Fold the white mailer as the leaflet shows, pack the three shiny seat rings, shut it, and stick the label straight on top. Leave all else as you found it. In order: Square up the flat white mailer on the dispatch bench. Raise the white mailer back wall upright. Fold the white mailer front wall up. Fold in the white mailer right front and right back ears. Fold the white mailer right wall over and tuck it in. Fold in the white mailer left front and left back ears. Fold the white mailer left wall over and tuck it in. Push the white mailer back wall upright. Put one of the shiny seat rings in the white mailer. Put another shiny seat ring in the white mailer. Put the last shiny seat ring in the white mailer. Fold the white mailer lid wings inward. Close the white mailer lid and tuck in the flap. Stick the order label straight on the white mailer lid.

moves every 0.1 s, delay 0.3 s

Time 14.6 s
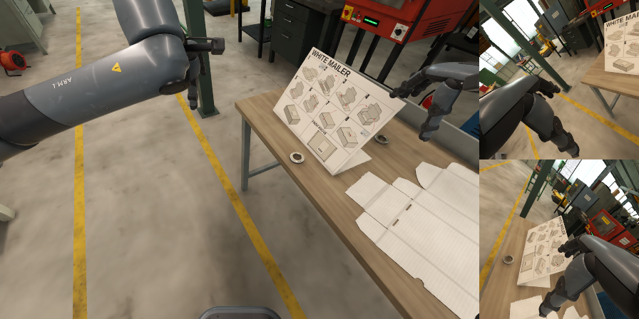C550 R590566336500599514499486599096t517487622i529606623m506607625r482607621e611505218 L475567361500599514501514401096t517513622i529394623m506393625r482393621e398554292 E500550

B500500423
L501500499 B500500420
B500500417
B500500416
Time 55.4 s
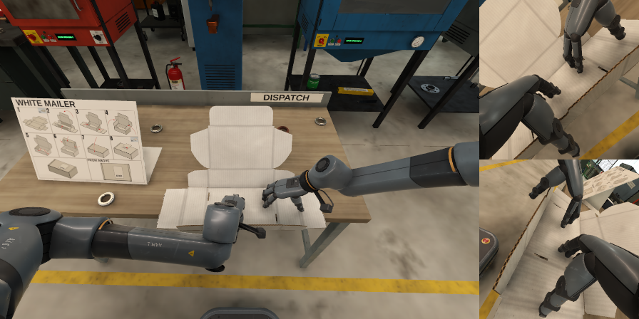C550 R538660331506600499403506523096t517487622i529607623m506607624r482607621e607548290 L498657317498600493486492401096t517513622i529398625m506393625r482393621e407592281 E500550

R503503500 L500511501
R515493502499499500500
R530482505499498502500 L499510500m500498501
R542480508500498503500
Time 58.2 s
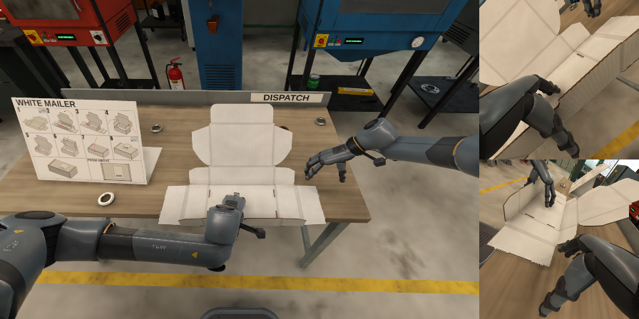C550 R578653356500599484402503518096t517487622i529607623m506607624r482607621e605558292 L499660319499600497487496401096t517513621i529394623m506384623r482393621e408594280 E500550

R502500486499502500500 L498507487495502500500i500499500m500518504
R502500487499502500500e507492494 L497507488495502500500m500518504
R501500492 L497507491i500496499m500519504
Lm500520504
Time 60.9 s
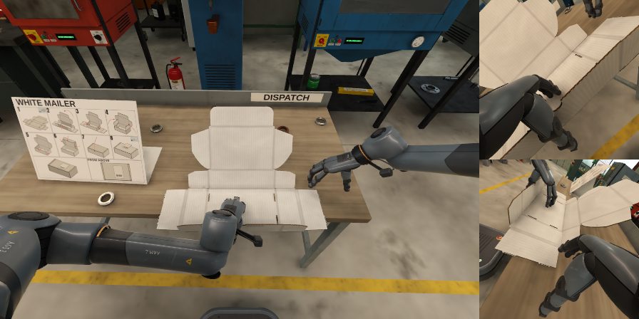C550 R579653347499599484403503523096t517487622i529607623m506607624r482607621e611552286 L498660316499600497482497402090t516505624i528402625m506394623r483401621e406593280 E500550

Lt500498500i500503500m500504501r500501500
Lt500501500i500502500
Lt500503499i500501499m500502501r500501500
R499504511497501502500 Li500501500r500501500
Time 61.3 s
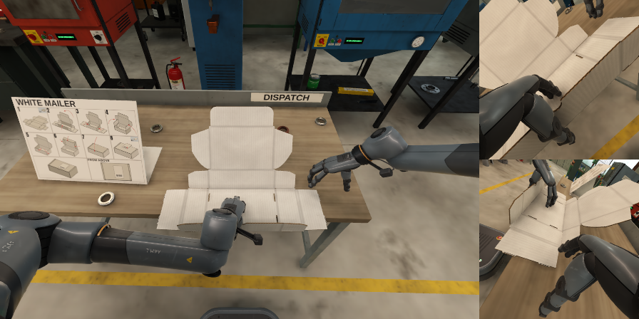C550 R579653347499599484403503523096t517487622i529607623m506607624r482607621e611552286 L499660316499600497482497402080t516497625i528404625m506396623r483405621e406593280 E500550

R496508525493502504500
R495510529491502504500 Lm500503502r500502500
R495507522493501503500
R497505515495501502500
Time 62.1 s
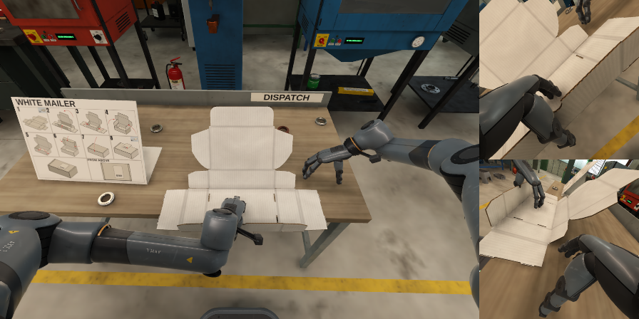C550 R577656358492595471403500525096t517487622i529607623m506607624r482607621e598566295 L499660316499600497482497402083t516500624i528405625m506397623r483407621e406593280 E500550

R486497510 Lr500501500
hold
hold
R501502501 Lr500501500
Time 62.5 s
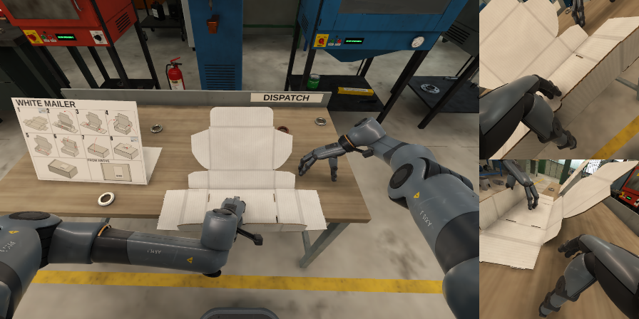C550 R573657363491594467404500527096t517487622i529607623m506607624r482607621e584579298 L499660316499600497482497402086t516503624i528404625m506397623r483405621e406593280 E500550

hold
hold
R497502503499505498500e510479504
R488499506499510496500e520461506
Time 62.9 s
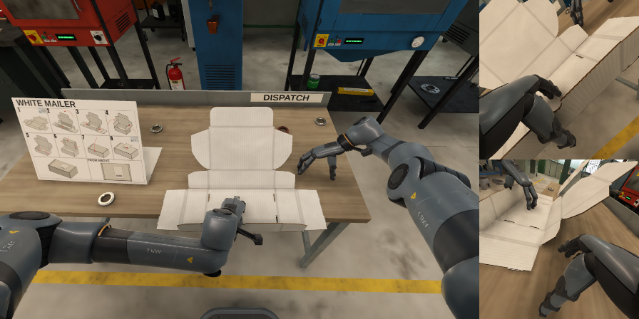C550 R573657363490594467404500527096t517487622i529607623m506607624r482607621e583579299 L498660316499600497482497402084t516501624i528405625m506397623r483408621e406593280 E500550

R475494507501508497500e519463504
R467497501501502499500e509479503
R470500495500497501500e504493500
R483502492500495502500e504500498
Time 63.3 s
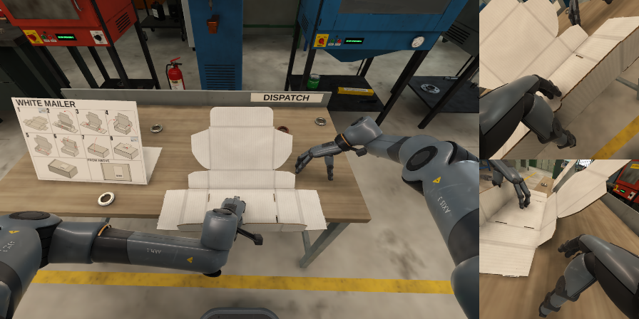C550 R570657364491594467407503535096t517487622i529607623m506607624r482607621e587571300 L498660316499600497483497402084t516501624i528405625m506397623r483408621e406593280 E500550

R497501484501494502500e514492493
R502498470504492501500
R499493464507490500500
R493489466510488499500 Lm500502501
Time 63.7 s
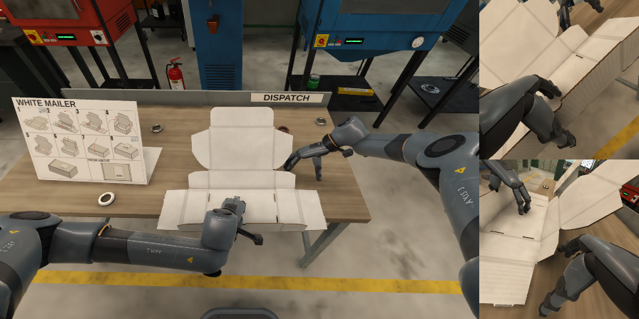C550 R560657361491594467405502531096t517487622i529607623m506607624r482607621e591566300 L499660316499600497482497402084t516501624i528405625m506397623r483408621e406593280 E500550

R485486475510487498500
R479486482508488498500
R473490489505489499500
R466495496502490501500
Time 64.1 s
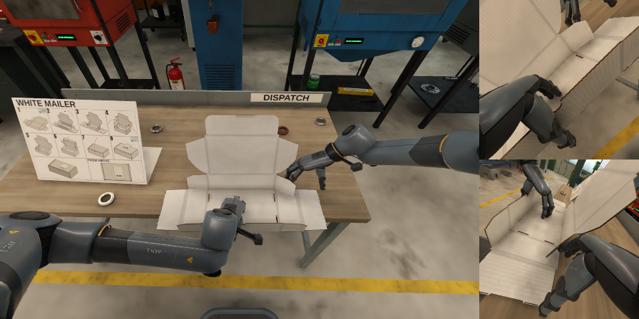C550 R558653348497598479401500517096t517487622i529606623m506607624r482607621e603554294 L498660316499600497483497402084t516501624i528405625m506397623r483408621e406593280 E500550

R459498501500492502500 Lt500504500i500498501r499493500
R459499502499495501500 Lt500499500i500502501r500500499
R466500502r500503499 Li500502500r500501500
R483500502 Lt500502500i500500499r500497500
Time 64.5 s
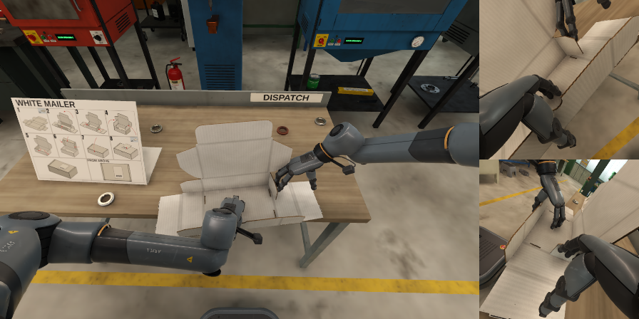C550 R547650344500599485400500502096t517487622i529606623m506606625r482605622e603548294 L498660317499600497483497401084t516501624i528403624m506397623r483408621e405593280 E500550

R503501501r500501499
R520500500
R534500500500500500500 Lt501496500i500503501r500505500
R543499501
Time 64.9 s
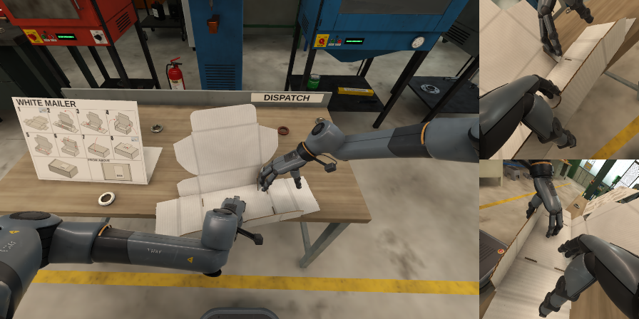C550 R537649344500599485400500499096t517487622i529606623m506607624r482607621e598550298 L499660316499600497483497402087t516503624i528402624m506396623r483404621e407593280 E500550

R546499497e516494486 L500508497
R547500487501500500500 Lt500503500i500499500r500495500
R542502479503500499500
R532505473506500496500 Lt499500500i500503500r500501500
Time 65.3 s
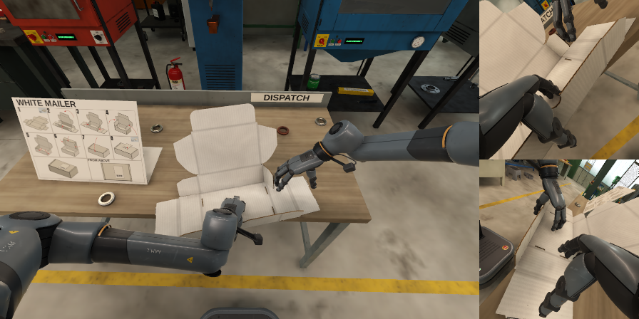C550 R552649344500599485400500499096t517487622i529606623m506607624r482607621e603549294 L498660316499600497483497402085t517501624i528402625m506396623r483407621e406593280 E500550

R523506472508499494500 Lt500497500
R518506473509499494500 L499508497t500496500m500504502
R514505479507500495500
R508503489504500498500 Lt500504500i500499501r499494500
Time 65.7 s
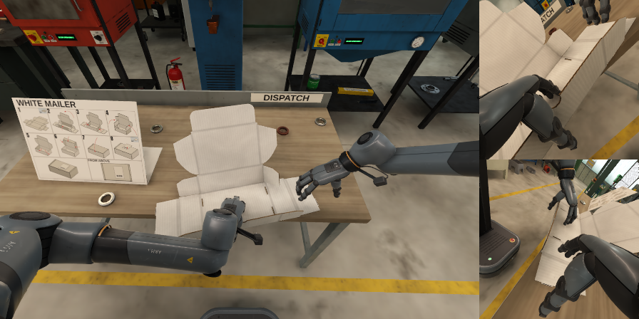C550 R567650335503600492400503499096t517487622i529606623m506607624r482607621e613545284 L498661316499600497483497401088t517503624i528402624m506395623r483404621e406593280 E500550

hold
hold
Lt500499500
Lt500490501i500505500m500506502r501506500
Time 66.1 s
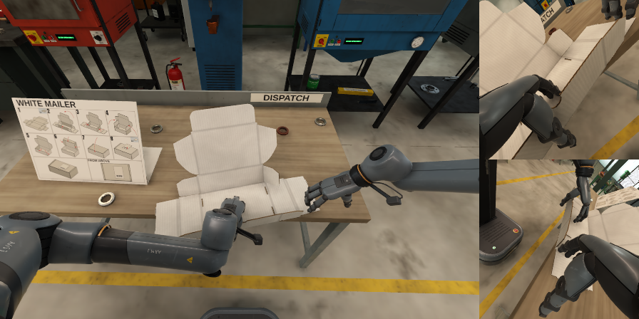C550 R573652327509600501400509499096t517487622i529606623m506607624r482607621e619541275 L498660316499600497483497402088t517504624i528403625m506395623r483403621e406593280 E500550

Lt500487501i500507500m500507502
R501501500
Lt500497499i500504500
L499509497t500502499i500502500m500505501
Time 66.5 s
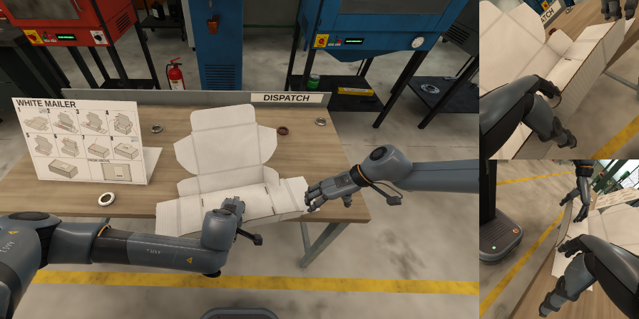C550 R573652327508600501400508499096t517487622i529606623m506607624r482607621e619541275 L498660316499600497483497402084t517500625i528404625m506395623r483404621e406593280 E500550

Lt500504499r500501500
Lt500509500i500497500m500505501r499494500
Li500496500
R500500502500499500500 Lt500506500
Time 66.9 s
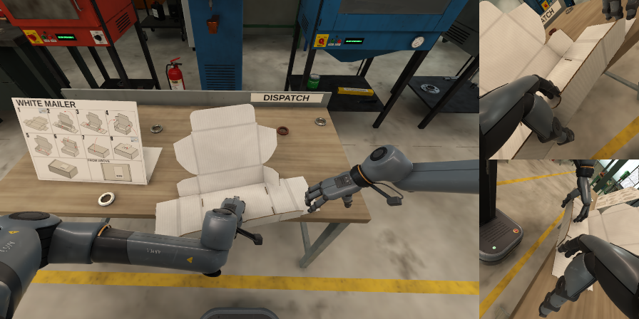C550 R573652327508600501400508499096t517487622i529606623m506607624r482607621e619541275 L498660316499600497483497402077t517495624i528406625m506396623r483407621e406593280 E500550

R502500509500493500500 Lt500503500
R504500515499486499500
R506500507499485499500
R507499491500488500500 Lt500492500i500504500m500507501r501509500
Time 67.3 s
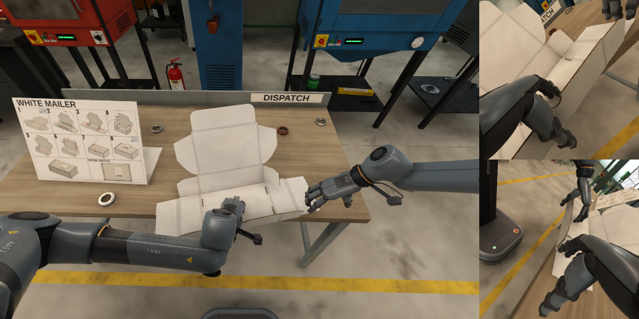C550 R573652328508600501400508498096t517487622i529606623m506607624r482607621e619541275 L498660316500600497483497402086t517503624i528405625m506395623r483401621e406593280 E500550

R510498471500494500500 Lt500490500
R511496456 L500509497
R500496459 Lt500498499
R484497471 L499509496i500502500
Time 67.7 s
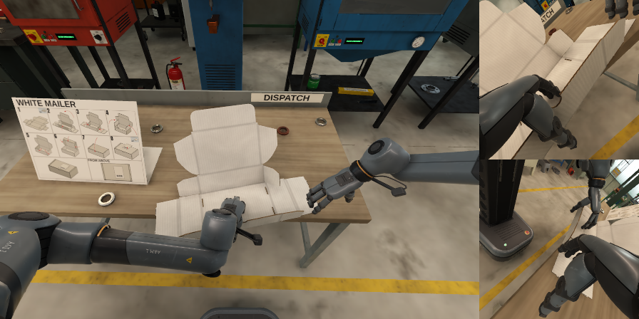C550 R576651327509600503403509478096t517487622i529606623m506607624r482607621e617542277 L499660316500600497482497402083t517501624i528406625m506396623r483406621e406593279 E500550

R470501485 Lt500509500i500496500m500505501r499491500
R465504496
R474506503
R487506510 Lt500495500i500503500r501507499
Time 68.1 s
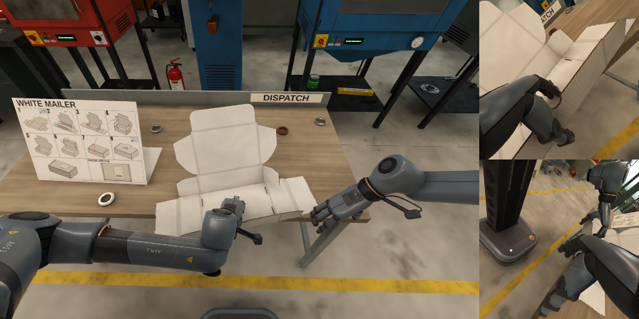C550 R573649312509600503403509479096t517487622i529606623m506607624r482607621e622538268 L498661317499600497483497402078t517496624i528406625m506397623r484410621e406593280 E500550

R492506523
R491506535
R486506537r500500501 Lt500506499i500496500r499493500
R480506533
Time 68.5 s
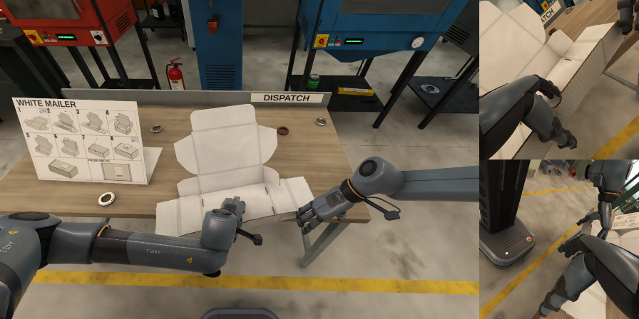C550 R563652314509600502403509479096t517487622i529606623m506607624r482607621e620540273 L498660316500600497483497402083t517501624i528405625m506396623r483406621e406593280 E500550

R474504528 Li500496500m500507502
R480502517r499506498 Lt500503500m500510503
R490500507r499508497 Lm500512503
Rr499509497 Li500502500m500514503
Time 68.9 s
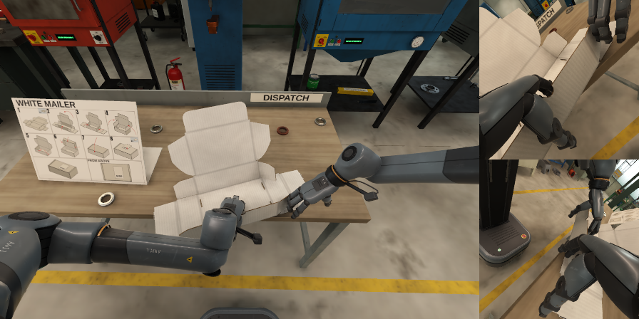C550 R555654328509600502403509478096t517487622i529606623m506607624r483601623e611546286 L498661317499600497483497401091t517504623i529399624m506393622r483402621e406593280 E500550

R500500501500500500500r499511496 L500500501500500500500m500516503
Rr499512496 Li500502501m500517503
Rr499509497
Rr500502499 Li500501500m500499500
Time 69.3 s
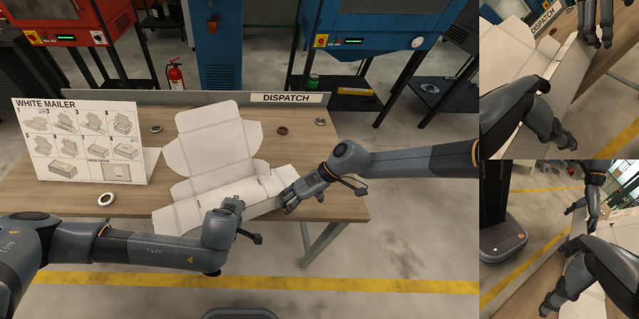C550 R554654330509600502403509478096t517487622i529606623m506607624r483602623e610546287 L498660317499600498483498401092t517505624i528400624m506395623r483401621e406593280 E500550

R500500499r500499500 Lm500497500
Lm500496500
Rr500498501 Li500499500m500496500
R499500501r500498501 L500503499498501500500m500496500
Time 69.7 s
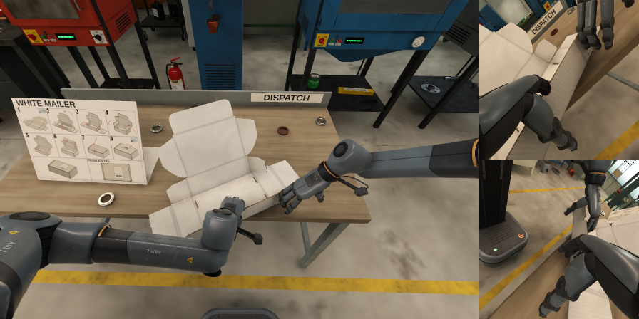C550 R554654330509600502403509478096t517487622i529606623m506607624r482611619e610546286 L498660317499600498483498401085t517505624i528402625m506406625r483401621e406593279 E500550

R493499505r500497501 L500508495495501500500m500495500
R483499507r500498501 L500511493494502500500m500495500
R470500504 L500512494494502500500
R463501498500501500500 L501512496495501500500
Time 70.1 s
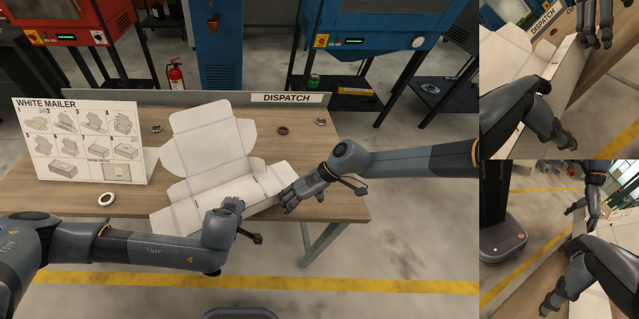C550 R553654330509600502403509478096t517487622i529606623m506607624r482607621e610546288 L498660317499600497483497402087t517505624i528401625m506403624r483401621e406593280 E500550

R461500492r499508498 Li500501500
R467500490 L501511495
R480499495r499511497 L500511494i500502500m500502503
R495499503r499512496 Lm500503503
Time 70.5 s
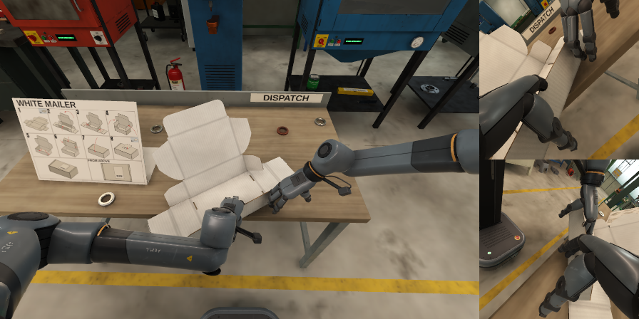C550 R540654329509600502403509478096t517487622i529606623m506607624r483598624e605546293 L498661317499600496483496401090t517505624i528400624m506398623r483401621e406593280 E500550

R511499513r499513496 Li500503501m500504503
R525499519r499514495 Lm500505503
R538498518r499511496
R540498513 Li500503501m500508503
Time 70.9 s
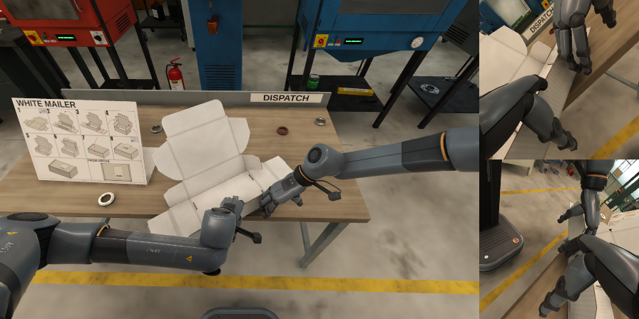C550 R537654327509600502403509478096t517487622i529606623m506607624r483601623e604546294 L498660317499600496483496401090t517505624i528400624m506397623r483401621e405593280 E500550

R526500506r500502499 Lm500509503
R510501502r500496501 L501511495i500499500m500510503
Rr501493502 Lm500512503
Rr501493502 Lm500513503
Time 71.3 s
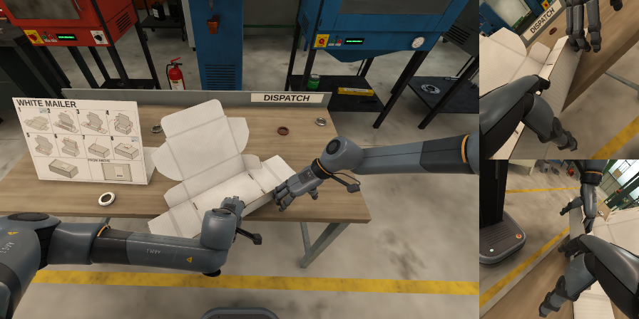C550 R551653332509600502403509478096t517487622i529606623m506607624r481615618e608546289 L498660316499600497483497402090t517505624i528402625m506395624r483401621e406593279 E500550

R503499498r501495502 L501509495t500505499i501495499m500508503r500495500
R512493492r500498501 L501502496t500508498i501492498m500505503r499492500
R519488486500501500500 L500491497i501494499m500504504
R520487481500502500500 L498475501i500497499m500504503e494485508
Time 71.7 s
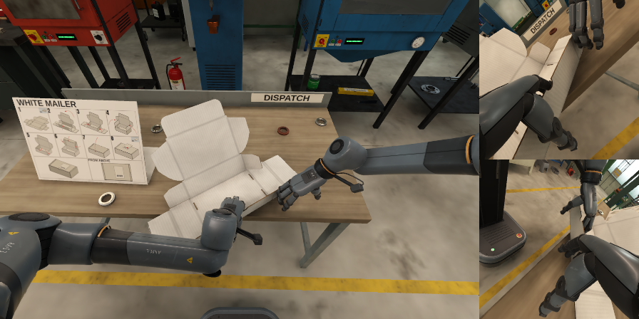C550 R552653332509600502403509479096t517488622i529606623m506607624r482608620e610546288 L498660316499600497483497401090t517505624i528401625m506396624r483401621e406594279 E500550

R518488477500503500500 L496460506497502500500i500499500m500498500e491478511
R516490475499504500500 L494458510499504500500m500495497e489477509
R515492474499505500500 L491466513500506500500m500494497e487477505
R514493474500506500500 L489478517500511500500
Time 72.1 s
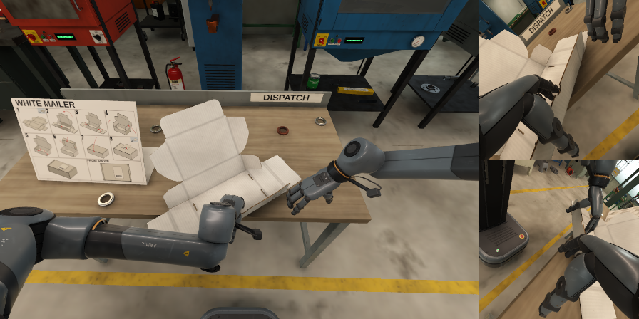C550 R559648325509600502402509481096t517487622i529606623m506607624r482607621e614542281 L497653316499600493482493402096t516513622i529395624m506399628r482394621e404591280 E500550

R514493473500506500500 L488489519500515499500
R515493472499506500500 L488497519501517499500
R515493473499506500500 L488501519502518499500
R515493473500506500500 L489506518501518499500
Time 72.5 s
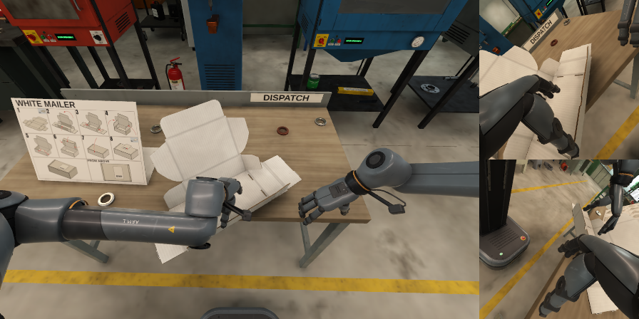C550 R566644312509600501401509490096t517487622i529606623m506607624r482607621e622536266 L493641323498600492467492406096t516513622i529394623m506393625r482394621e397579282 E500550

R515493472500506500500 L490511517501518499500
R515493472499506500500 L492515515501519499500
R515493472499506500500 L494518513501519499500
R515493473500506500500 L494520513501518499500
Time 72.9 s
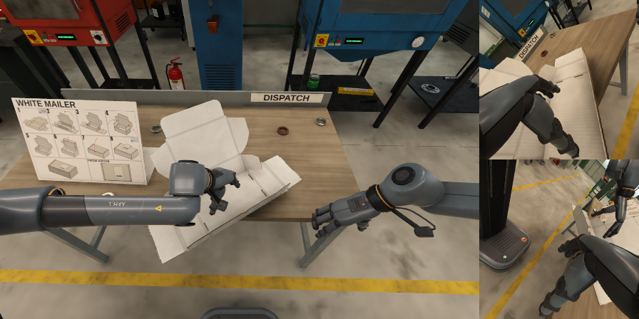C550 R571642302509600501400509498096t517487622i529606623m506607624r482607621e625533255 L489642330498600494445494416096t516513622i529394623m506393625r482394621e393573281 E500550

R513494476500505500500 L495522511501516499500
R507497486 L497527506501509499500e506503506
R502499496 L499531502501503500500e507513502
L499527500e506517498
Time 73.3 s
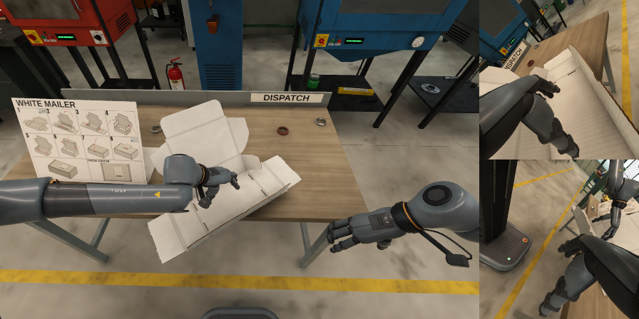C550 R578638290509600500401509507096t517487622i529606623m506607624r482607621e626530238 L486650336498600496425496435096t516513622i529394623m506393625r482394621e393569283 E500550

L499519500
L500510499
L499510498499500501500
L501509498498503501500
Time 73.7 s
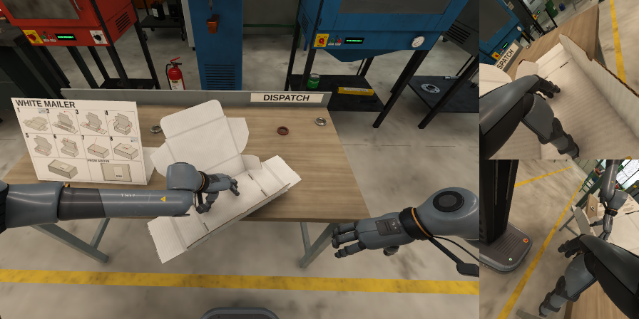C550 R579638288509600499401509508096t517487622i529606623m506607624r482607621e626529233 L485661337498600498421497439096t516513622i529394623m506394624r482394621e396573284 E500550

L504508497497507502500m500499501
R501501502 L507508495497511502500
L510508492497515502500
L512507491497517503500
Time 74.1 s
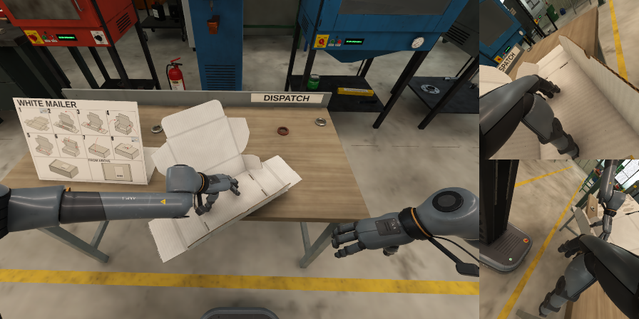C550 R579638288509600500401509508096t517487622i529606623m506607624r482607621e626529234 L486661338500600500419500441096t516513622i529394623m506393624r482394621e396575284 E500550

L513507491497518503500
L513507491497518503500m500501502
L512507490497518503500m500502502
L511507490497518503500
